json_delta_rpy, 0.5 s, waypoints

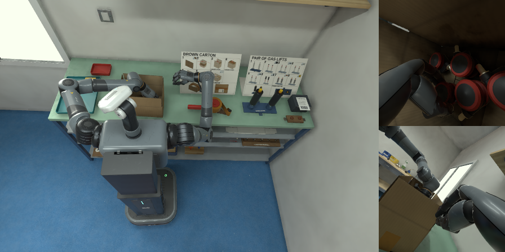R 524 -194 1027, 13 63 -76, 14 75 65, 0, tips 17 41 123, 24 52 124, 6 50 124, -13 51 121. L 517 -20 868, 39 -3 -92, 53 82 20, 48, tips 17 -12 123, 26 -70 125, 6 -82 125, -15 -70 121. Base. Camera -379 -156 2044, 49 -10 -86, -5 -100 8

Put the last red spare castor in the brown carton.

{"right": {"position": {"x": -0.1, "y": 0.0, "z": 0.0}, "thumb": {"thumb_x": 0.9, "thumb_y": 3.0, "thumb_z": -0.1}, "index": {"index_x": 0.0, "index_y": -2.9, "index_z": -0.7}, "middle": {"middle_x": 0.0, "middle_y": -0.6, "middle_z": -0.3}, "ring": {"ring_x": -0.4, "ring_y": -0.1, "ring_z": 0.0}}, "left": {"position": {"x": -0.1, "y": 0.5, "z": 0.7}, "rotation": {"roll": 0.3, "pitch": 0.1, "yaw": 0.4}, "grip": 0.53, "thumb": {"thumb_x": -0.1, "thumb_y": 2.1, "thumb_z": 0.2}, "index": {"index_x": 0.0, "index_y": -2.4, "index_z": 0.1}, "middle": {"middle_x": 0.0, "middle_y": -2.4, "middle_z": 0.3}, "ring": {"ring_x": 0.0, "ring_y": -2.0, "ring_z": 0.0}}, "base": {"forward": 0.1, "left": 0.0, "turn_left": 0.0}}
